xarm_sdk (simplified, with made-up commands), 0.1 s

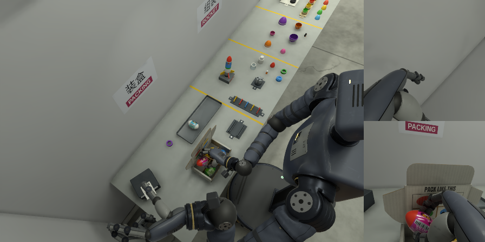R 451 106 922, 55 31 -78, 74 -61 28, 40, tips 15 19 124, 24 74 125, 6 75 125, -10 43 56, -22 41 51. L 509 434 1486, 99 -11 -2, -11 -97 -22, 96, tips 15 12 123, 23 -106 124, 6 -106 125, -10 -40 66, -22 -39 60. Camera 328 412 2030, 26 -38 -89, -90 -42 -9
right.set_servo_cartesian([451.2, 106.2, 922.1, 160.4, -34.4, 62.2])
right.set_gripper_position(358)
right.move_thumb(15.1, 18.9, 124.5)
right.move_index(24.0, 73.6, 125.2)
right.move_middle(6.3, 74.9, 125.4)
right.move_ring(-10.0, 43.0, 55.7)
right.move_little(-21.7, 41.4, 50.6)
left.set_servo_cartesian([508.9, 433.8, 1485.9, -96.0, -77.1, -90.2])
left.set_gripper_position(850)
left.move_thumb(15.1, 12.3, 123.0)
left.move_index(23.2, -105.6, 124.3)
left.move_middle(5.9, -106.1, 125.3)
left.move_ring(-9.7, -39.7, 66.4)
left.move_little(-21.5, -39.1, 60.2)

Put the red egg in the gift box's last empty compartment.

right.set_servo_cartesian([457.4, 103.4, 893.8, 161.0, -35.6, 62.2])
right.set_gripper_position(228)
right.move_thumb(15.7, 28.7, 122.5)
right.move_index(23.3, 69.8, 124.5)
right.move_middle(6.2, 69.6, 124.2)
right.move_ring(-10.2, 43.3, 55.5)
right.move_little(-21.1, 41.0, 50.9)
left.set_servo_cartesian([509.2, 433.3, 1485.9, -96.1, -77.1, -90.1])
left.move_thumb(15.0, 11.9, 123.1)
left.move_index(22.6, -105.6, 124.3)
left.move_middle(5.5, -106.2, 125.3)
left.move_ring(-9.8, -39.7, 66.2)
left.move_little(-21.4, -39.1, 60.1)
